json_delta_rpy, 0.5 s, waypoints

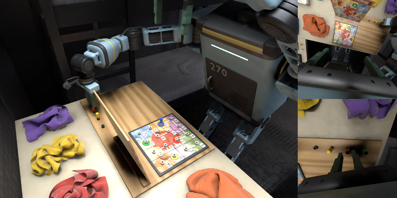R 627 -323 70, -1 0 -100, 25 -97 0, 28. L 432 -19 479, 0 0 -100, 0 -100 0, 110. Base. Camera 786 416 637, -43 -67 -61, -84 54 1

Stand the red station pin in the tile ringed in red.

{"right": {"position": {"x": 0.1, "y": -0.4, "z": -23.2}, "rotation": {"roll": -0.3, "pitch": -0.6, "yaw": -0.6}}, "left": {"position": {"x": -0.1, "y": 0.0, "z": 0.1}}, "base": {"forward": 0.1, "left": 0.0, "turn_left": 0.0}}
